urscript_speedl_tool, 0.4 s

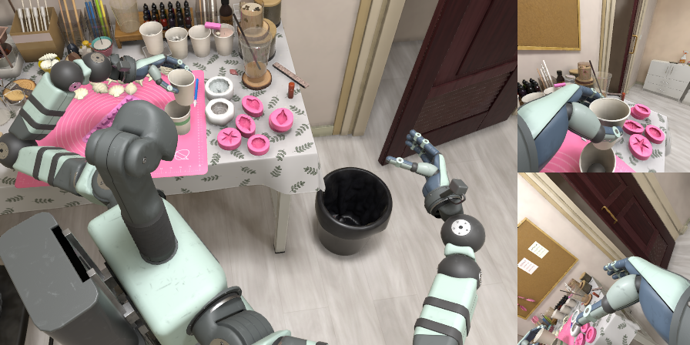R 286 680 535, -76 -5 65, 63 16 76, 81, tips 13 -10 103, 18 89 104, 3 90 105, -11 90 102. L -196 775 820, 78 55 -29, -41 12 -90, 49, tips 13 -11 104, 18 -73 106, 3 -71 105, -10 -68 102. Camera 1701, 0 82 57, 100 0 0

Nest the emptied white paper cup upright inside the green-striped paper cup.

speedl(in_tool([0.000, 0.000, 0.000, 0.00, 0.00, 0.00]), a=5) # right
rq_move(0) # right
set_thumb([0.000, 0.000, 0.000]) # right
set_index([0.000, 0.000, 0.000]) # right
set_middle([0.000, 0.000, 0.000]) # right
set_ring([0.000, 0.000, 0.000]) # right
speedl(in_tool([-0.030, 0.033, -0.026, -0.01, 0.06, -0.04]), a=5) # left
rq_move(146) # left
set_thumb([0.000, 0.000, 0.000]) # left
set_index([0.000, 0.000, 0.000]) # left
set_middle([0.000, 0.000, 0.000]) # left
set_ring([0.000, 0.000, 0.000]) # left
